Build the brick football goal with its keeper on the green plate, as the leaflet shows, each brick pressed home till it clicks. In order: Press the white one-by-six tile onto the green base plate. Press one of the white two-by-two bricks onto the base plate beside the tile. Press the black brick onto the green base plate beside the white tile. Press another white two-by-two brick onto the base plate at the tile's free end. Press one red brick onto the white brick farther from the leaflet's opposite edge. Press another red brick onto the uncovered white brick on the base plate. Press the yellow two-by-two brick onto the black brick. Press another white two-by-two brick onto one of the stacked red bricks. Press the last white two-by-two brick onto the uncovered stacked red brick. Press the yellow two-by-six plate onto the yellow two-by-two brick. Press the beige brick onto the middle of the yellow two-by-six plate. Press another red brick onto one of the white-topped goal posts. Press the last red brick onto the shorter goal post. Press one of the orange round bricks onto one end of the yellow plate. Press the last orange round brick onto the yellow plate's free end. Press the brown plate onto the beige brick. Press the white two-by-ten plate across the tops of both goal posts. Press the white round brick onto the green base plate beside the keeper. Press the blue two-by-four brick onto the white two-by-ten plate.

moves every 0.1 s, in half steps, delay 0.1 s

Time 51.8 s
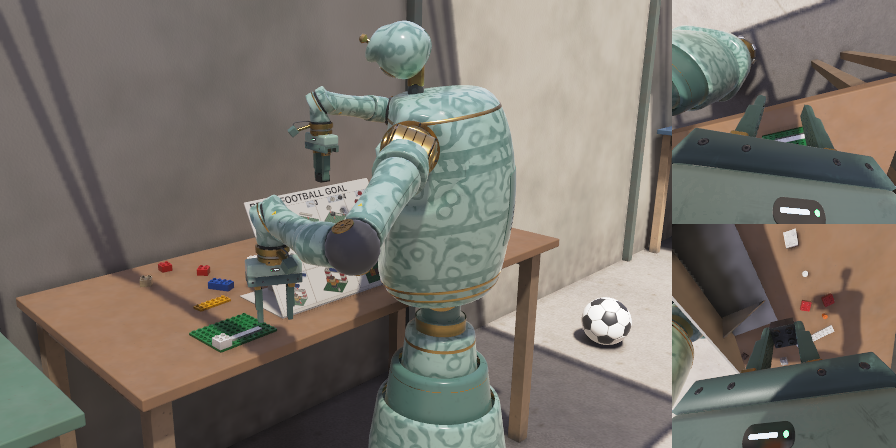C516 R491610742499600500444500583031e539569790 L470652588500600500403500475050e510593527

R494462397498492500500
R494464397498492500500
R494468397498492498500
R492472396498492498500
R491476394498492500500
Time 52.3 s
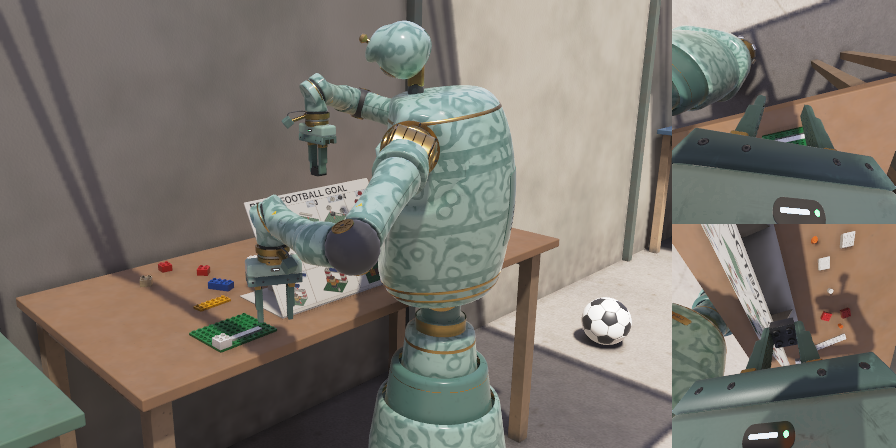C516 R489600713500600500438500578031e513559776 L470652588500600500403500475050e510593527

R493482391498490500500e417474421
R493490391498490500500e421484410
R493500391498492500500e429494408
R493514393498492500500e439502406
R494536399498492500500e446526411
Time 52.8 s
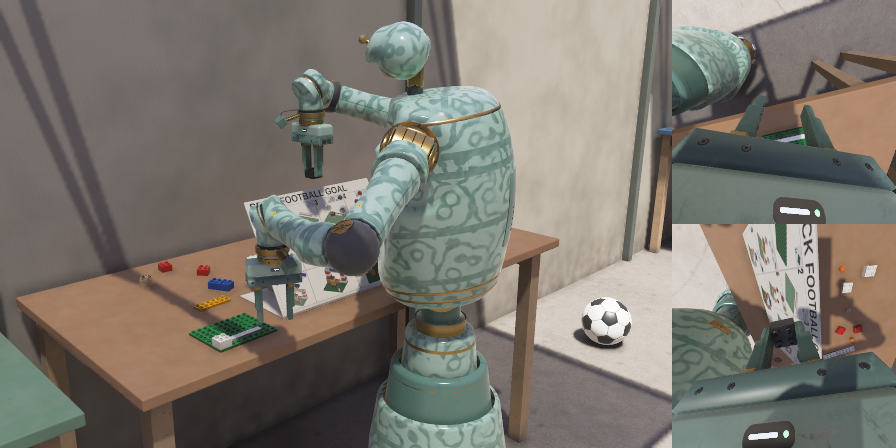C516 R486598684500600501432499573031e493555752 L470652588500600500403500475050e510593527

R495554411496494501500
R494566440496496501500
R497564466
R501550485
R501534496
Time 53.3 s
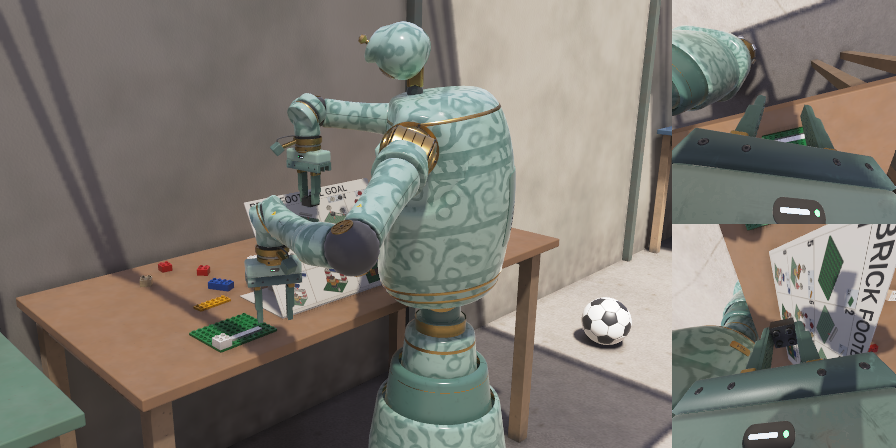C516 R485613667500600500429500570031e486566739 L470652588500600500403500475050e510593527

R500518498
hold
hold
hold
B500502499
B500507495
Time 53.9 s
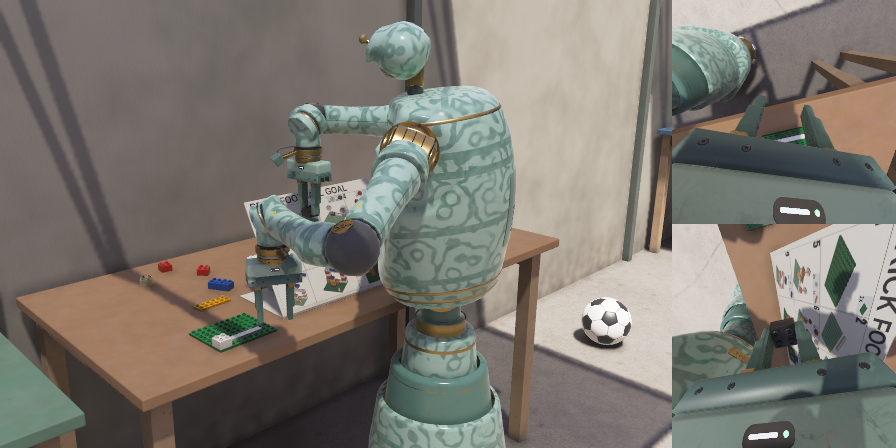C516 R485616667500600500429500570031e486568738 L470652588500600500403500475050e510593527

B500514489
B499521483
B499528478
B500535473
B500540469
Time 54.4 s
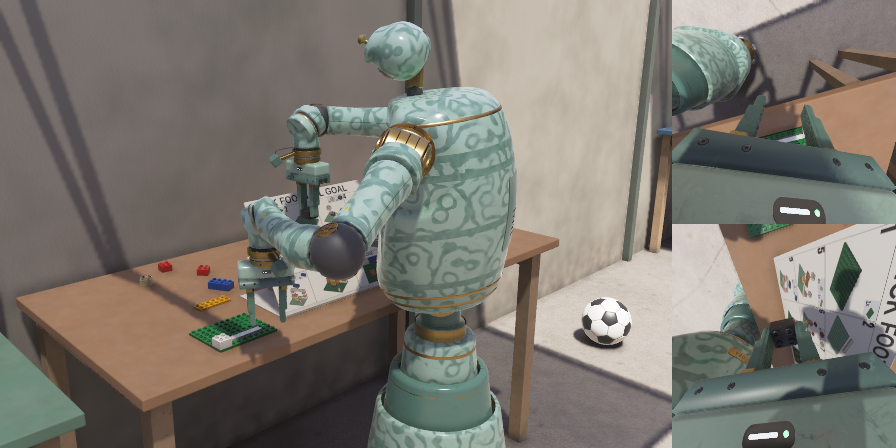C516 R484616662500600500432500574031e489568734 L466652584500600500402500480050e502593521

R499500498 B500544466
B500547464
B500549462
B500550461
B500551461
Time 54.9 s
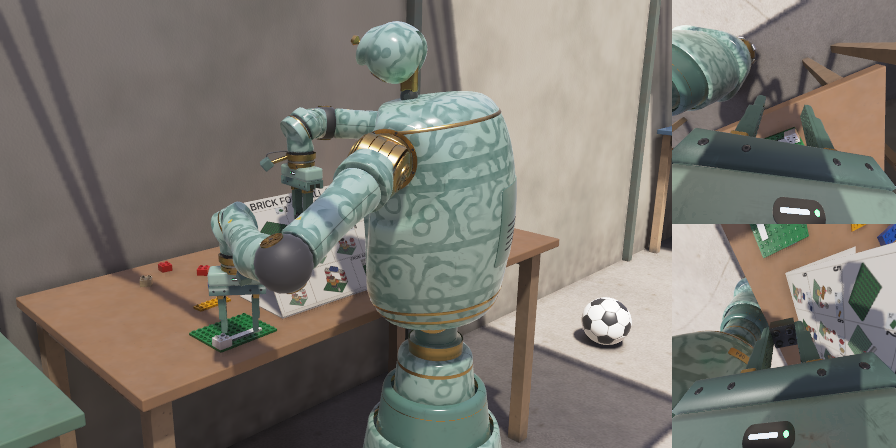C516 R481616648500600500443500582031e495568719 L452652574500600500400500493050e480593506

B500549462
B500547464
B499543467
B499539470
B500534474
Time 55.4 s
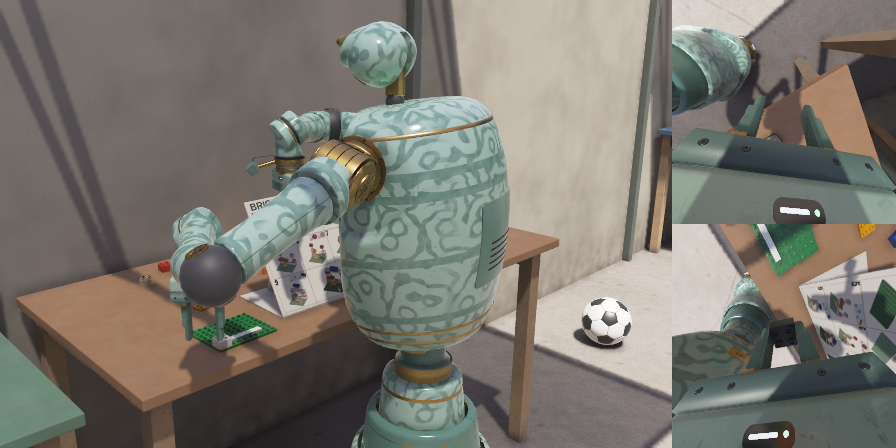C516 R476616635500600500455500589031e499568703 L437652565500600500400500507050e455593494

B500527479
B500520484
B499514490
B499506495
hold
